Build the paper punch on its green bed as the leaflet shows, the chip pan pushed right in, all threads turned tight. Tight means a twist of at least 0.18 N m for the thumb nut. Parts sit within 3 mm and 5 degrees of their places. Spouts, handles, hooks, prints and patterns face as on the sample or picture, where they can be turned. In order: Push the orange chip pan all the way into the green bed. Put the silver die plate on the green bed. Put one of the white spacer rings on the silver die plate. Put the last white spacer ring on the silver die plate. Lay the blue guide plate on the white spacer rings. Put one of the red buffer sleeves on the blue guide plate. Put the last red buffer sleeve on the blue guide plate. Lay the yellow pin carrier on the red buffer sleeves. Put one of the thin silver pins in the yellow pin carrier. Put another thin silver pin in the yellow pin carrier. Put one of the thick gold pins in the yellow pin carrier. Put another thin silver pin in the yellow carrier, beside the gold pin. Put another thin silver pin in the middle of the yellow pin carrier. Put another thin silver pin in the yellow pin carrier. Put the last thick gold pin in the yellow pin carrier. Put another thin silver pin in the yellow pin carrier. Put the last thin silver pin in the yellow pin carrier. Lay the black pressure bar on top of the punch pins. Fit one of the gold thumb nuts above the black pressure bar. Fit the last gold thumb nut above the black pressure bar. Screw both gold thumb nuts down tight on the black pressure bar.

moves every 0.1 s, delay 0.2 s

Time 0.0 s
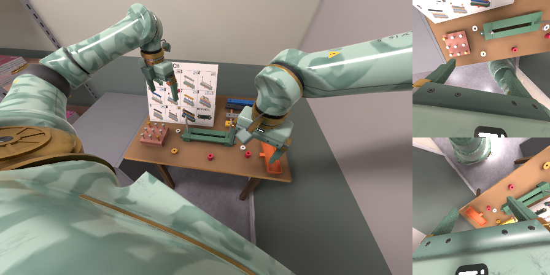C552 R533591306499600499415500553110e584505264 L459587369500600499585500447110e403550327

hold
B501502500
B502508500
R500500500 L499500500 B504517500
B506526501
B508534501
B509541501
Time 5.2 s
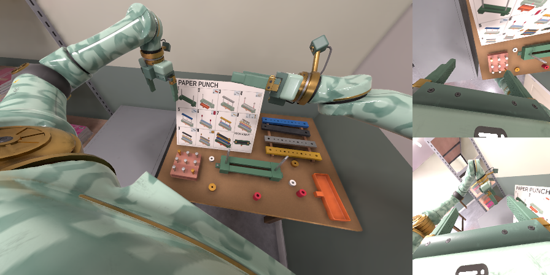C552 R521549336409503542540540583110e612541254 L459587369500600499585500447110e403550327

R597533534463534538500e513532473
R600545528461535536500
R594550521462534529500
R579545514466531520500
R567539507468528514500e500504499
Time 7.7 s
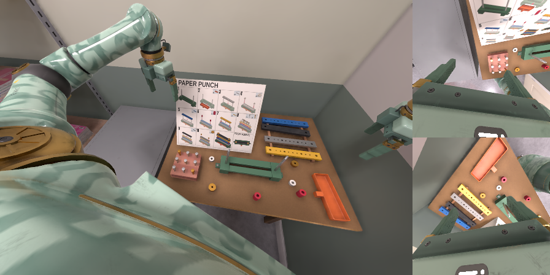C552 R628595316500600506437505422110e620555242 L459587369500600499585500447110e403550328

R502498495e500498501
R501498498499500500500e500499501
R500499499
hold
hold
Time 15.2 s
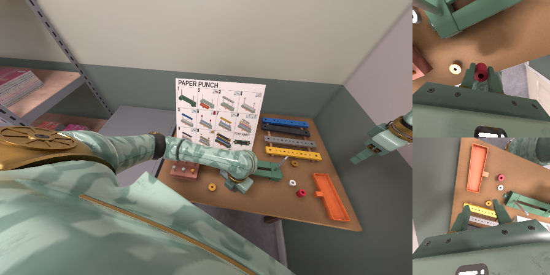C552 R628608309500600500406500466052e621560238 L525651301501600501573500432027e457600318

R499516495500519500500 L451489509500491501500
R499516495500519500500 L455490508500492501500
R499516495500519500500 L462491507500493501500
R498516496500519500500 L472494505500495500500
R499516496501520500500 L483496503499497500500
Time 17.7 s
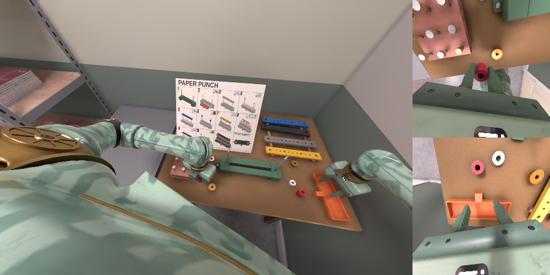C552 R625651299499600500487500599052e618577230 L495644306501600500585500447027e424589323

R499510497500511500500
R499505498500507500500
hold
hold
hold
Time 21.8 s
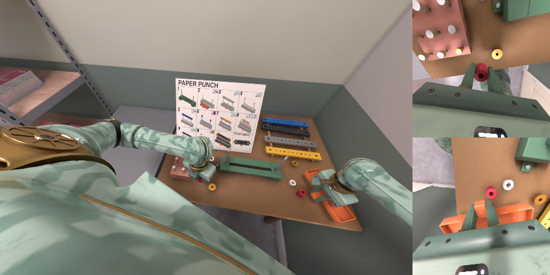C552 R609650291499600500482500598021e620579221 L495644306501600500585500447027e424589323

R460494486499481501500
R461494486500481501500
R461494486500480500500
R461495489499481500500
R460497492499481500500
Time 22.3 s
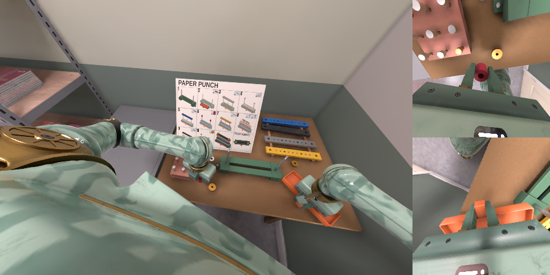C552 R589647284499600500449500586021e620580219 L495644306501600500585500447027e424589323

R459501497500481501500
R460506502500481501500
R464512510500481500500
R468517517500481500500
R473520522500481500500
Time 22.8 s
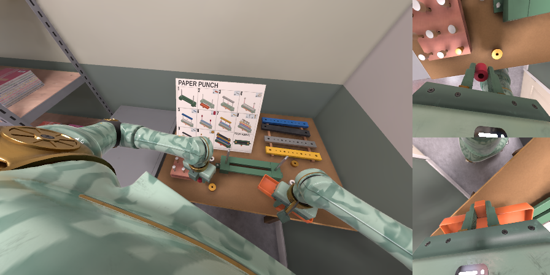C552 R566646280499600499420500561021e615584227 L495644306500600500585500447027e424589323

R477522525501481500500
R481522526501482500500
R483521524501483500500
R488516519501487500500
R492511513501491500500
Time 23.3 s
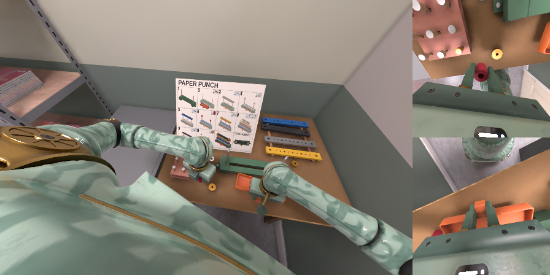C552 R552657291499600498405500530021e602591240 L495644306500600500585500447027e424589323

R496505506
R498501502500498500500
R500500500
hold
hold
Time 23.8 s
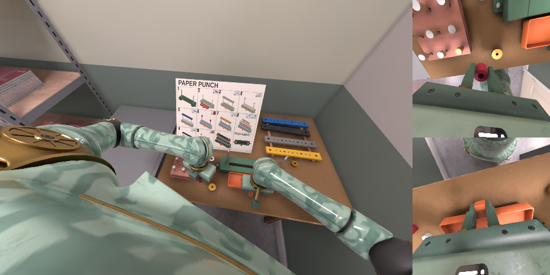C552 R548662297499600499401500516021e595593244 L495644306501600500585500447027e424589323

R500506500501501501500
R499512500
R499514500
R499512500
R499507500
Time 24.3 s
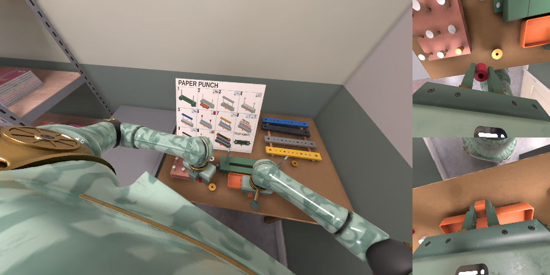C552 R548665297499600499401499516021e595594244 L495644306501600500585500447027e424589323

hold
R500501500
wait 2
R500501502
R501501504
R501501507501500501500
R500500500500500500500
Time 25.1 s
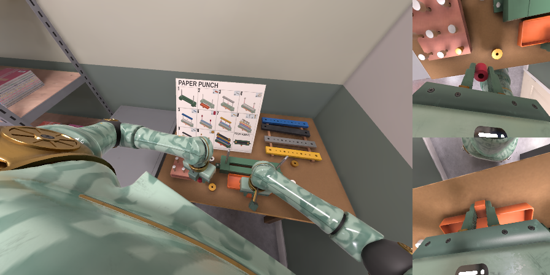C552 R548668298499600499401499516021e593596244 L495644306501600500585500447027e424589323

R499500498500500500500
hold
hold
hold
hold
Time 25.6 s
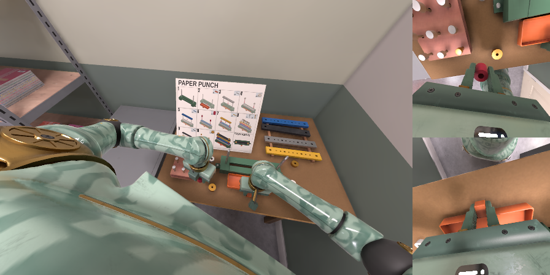C552 R548668298499600499401499516021e593596243 L495644306501600500585500447027e424589322

R500501496500500501500
R499501493
hold
hold
hold
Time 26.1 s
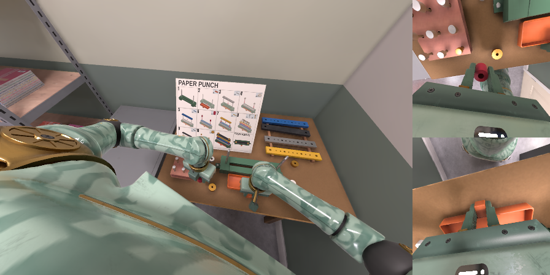C552 R548668297499600500401499516021e594596243 L495644306501600500585500447027e424589322

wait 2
R500501500
R500502502501500501500
R500502504
R500500500500500500500
R500501500
hold
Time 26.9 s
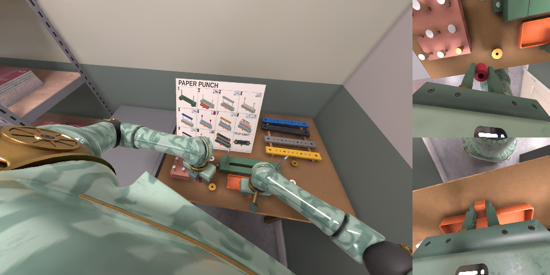C552 R548668297499600500401499516021e594596243 L495644307501600500585500447027e424589323

R500501500501500501500
hold
hold
R499502497
R499502494
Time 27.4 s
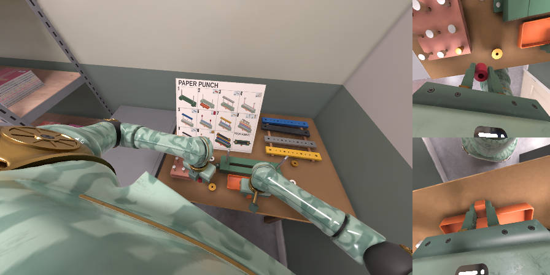C552 R548668296499600500401499516021e594596243 L495644306501600500585500447027e424589323

hold
R499502495
hold
hold
hold
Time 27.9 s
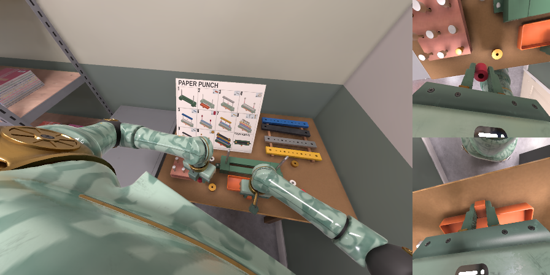C552 R547668295498600501401498515021e594596241 L495644306501600500585500447027e424589322

R500502498
R500503500
R500503503
R500499500500500500500
hold
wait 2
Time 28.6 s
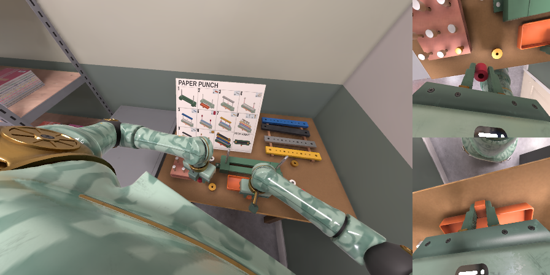C552 R547668296499600500401499515021e594596242 L495644306501600500585500447027e424589323

hold
hold
R500500496
R499500493
hold
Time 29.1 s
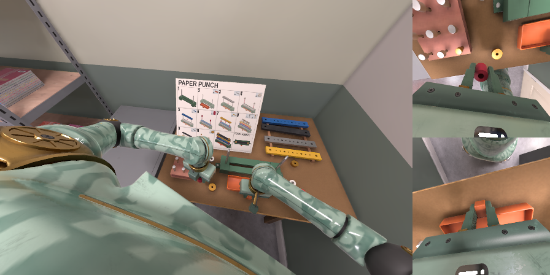C552 R547668296499600500401499515021e594596242 L495644306501600500585500447027e424589323

hold
hold
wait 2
R500499501
R501499503
R502498504
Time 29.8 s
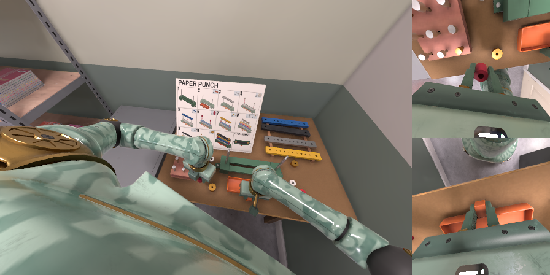C552 R547668294499600500401499516021e595596241 L495644306501600500585500447027e424589323

R503498504
R503499505500500499500
R502499506
R501499506
R501499505
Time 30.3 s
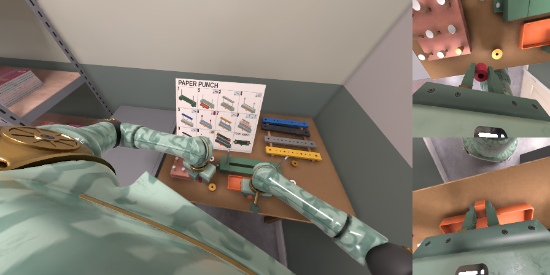C552 R548668296499600500401499515021e594596242 L495644306501600500585500447027e424589323

R501500505
R501499505
R501499505
R501499505
R501500505
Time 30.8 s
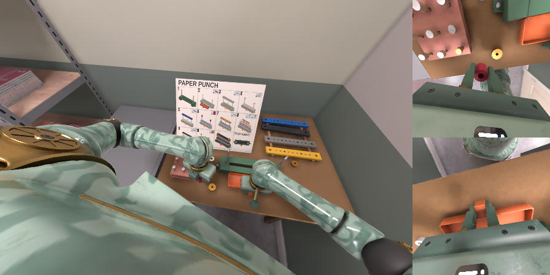C552 R549668299499600500401499515021e593595244 L495644306501600500585500447027e424589323

R501500505
R501500506
R500499506
R500499505
R501499505
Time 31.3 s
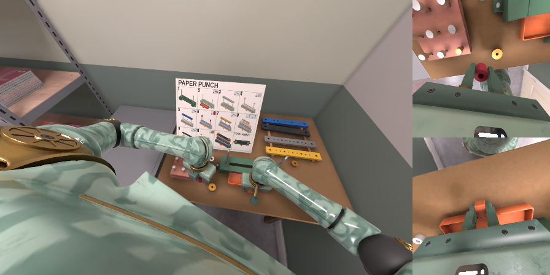C552 R549668302499600500401499515021e592595246 L495644306501600500585500447027e424589323

R501499505
R501499506
R501499506
R501499506
R501500505
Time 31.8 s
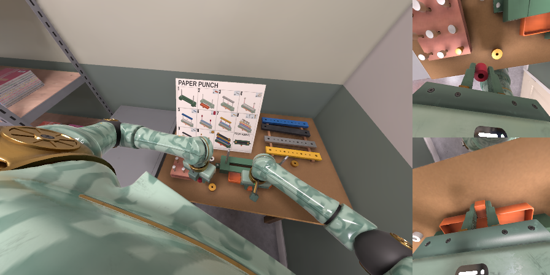C552 R550668305499600500401499516021e591594247 L495644306501600500585500447027e424589323

R501500505
R501499505
R501499505
R501499505
R500499505
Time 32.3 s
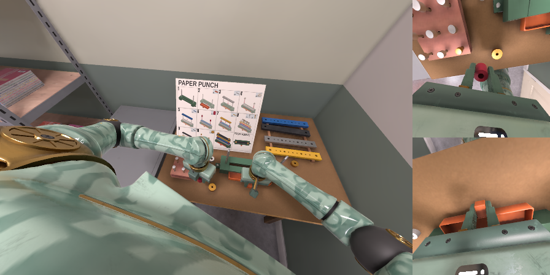C552 R550668308499600500401499516021e589594249 L495644306501600500585500447027e424589323

R500500506
R501500506
R501499505
R501499505
R501499505
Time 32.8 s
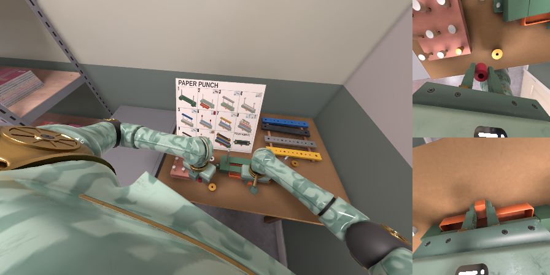C552 R551668311499600500401499516021e587593251 L495644306501600500585500447027e424589323

R501499505
R501499505
R501500506
R501500506
R500499506
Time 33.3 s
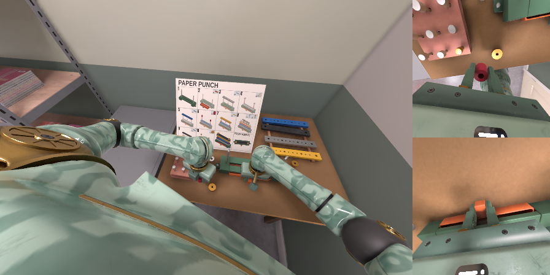C552 R551668313499600500401499515021e586593253 L495644306501600500585500447027e424589323

R500499504
R500499500
hold
hold
hold
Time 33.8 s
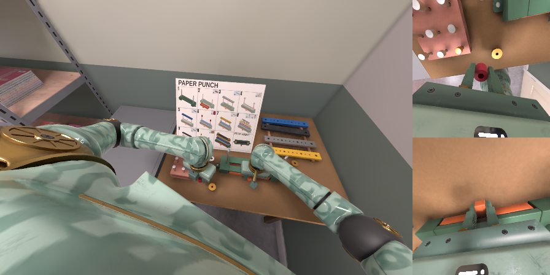C552 R551668315499600500401499516021e584592254 L495644307501600500585500447027e424589323

hold
hold
R500500500500500500516
hold
hold
hold
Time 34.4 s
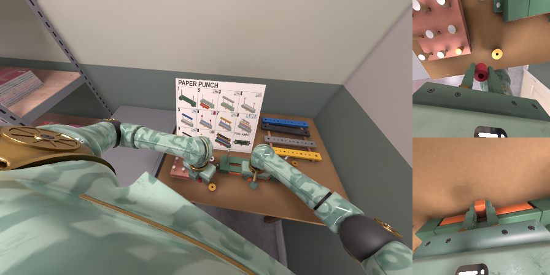C552 R551668315499600500401499516025e585592254 L495644306501600500585500447027e424589323

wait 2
R500488500
R501475497500500500534
R506468487500497500500
R511469473499494500500
R517476461499491500500
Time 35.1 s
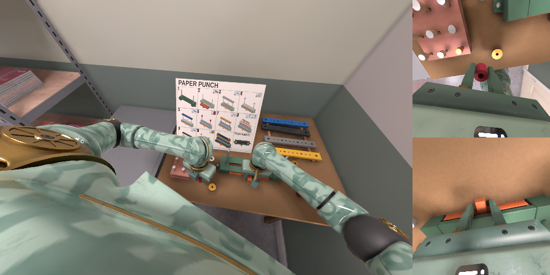C552 R552663315499600500401499516048e587591254 L495644306501600500585499447027e424589322

R520483454499488500500
R522487450499487500500
R522488449499487500500
R521489449499487500500
R521489450499487500500
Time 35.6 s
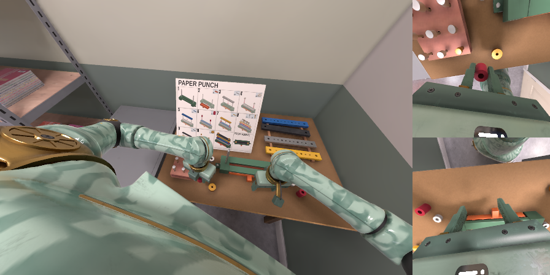C552 R560651296500600501400500499071e606587239 L495644306501600500585499447027e424589323

R521489451498487500500
R519489455498488500500
R515491464499491500500
R510495476499494500500
R505498487
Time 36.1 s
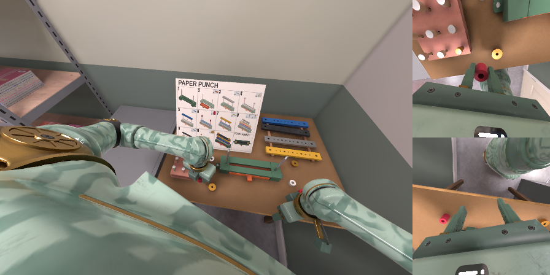C552 R570645273500600500402500478071e620581218 L495644306501600500585499447027e424589323

hold
hold
hold
B501500503
B502500512
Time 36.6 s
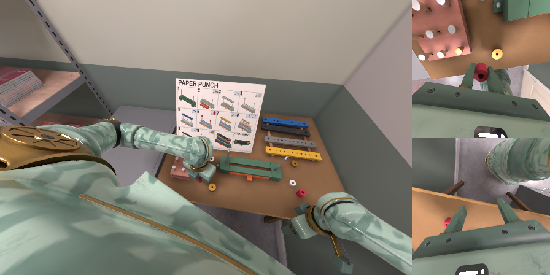C552 R574643264500600499404499471071e622578211 L495644306501600500585500447027e424589323

B505501525
B507501538
B510502550
B512502561
B513502568
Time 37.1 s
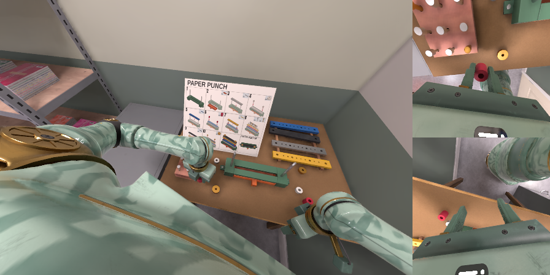C552 R574643265500600499404499471071e622578212 L495644307501600500585500447027e424589323

B514502575
B515503578
B515503579
B515503578
B514503573
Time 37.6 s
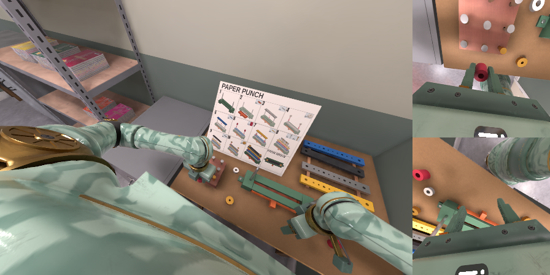C552 R574643264500600499404499471071e621578207 L495644306501600500585500447027e426589324

B513502566
B512502558
B509501547
B507501536
B504501524
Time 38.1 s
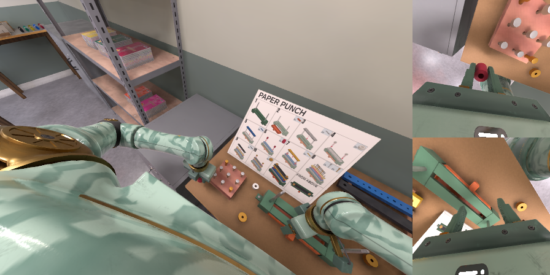C552 R574643264500600499404499471071e622578209 L495644306501600500585499447027e425589323

hold
hold
hold
hold
hold
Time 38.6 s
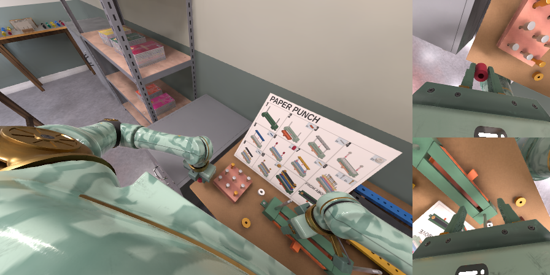C552 R574643264500600499404499471071e623578211 L495644306501600500585499447027e424589322

hold
hold
hold
R512500498500498500500
R526501497500496500500
R541502495500494500500
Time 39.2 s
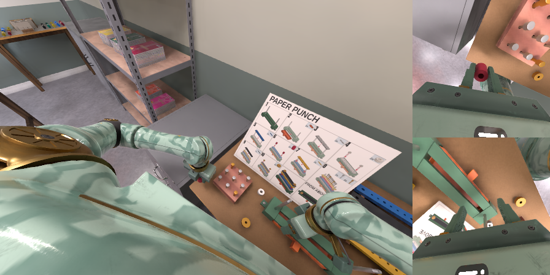C552 R574643264500600499404499471071e622578212 L495644306501600500585500447027e424589323

R550502494500493500500
R555502493500492500500
R556502493501492500500
R557502493501492500500
R557502493500492500500
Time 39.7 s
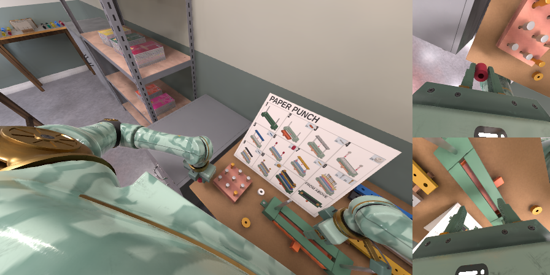C552 R595644262499600499408499460071e626571200 L495644306501600500585500447027e424589323

R557502493500492499500
R557502493500491499500
R555502493500491500500
R555502493500492500500
R557502493501492499500
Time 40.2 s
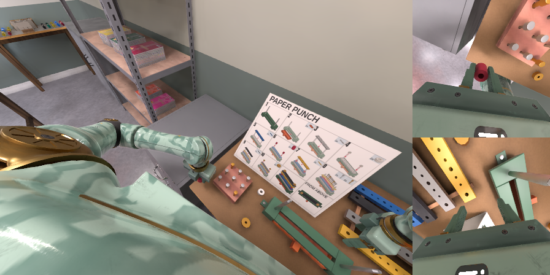C552 R625646259499600499415499447071e627565191 L495644306501600500585500447027e424589323

R555502494501492499500
R554502494500492499500
R550501494500492499500
R539501495500494499500
R527501497500496499500
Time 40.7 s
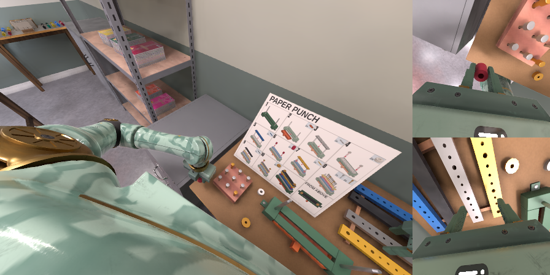C552 R655647256499600500423499436071e628566194 L495644306501600500585500447027e424589323

R513501499
hold
R500499500500499500500
hold
hold
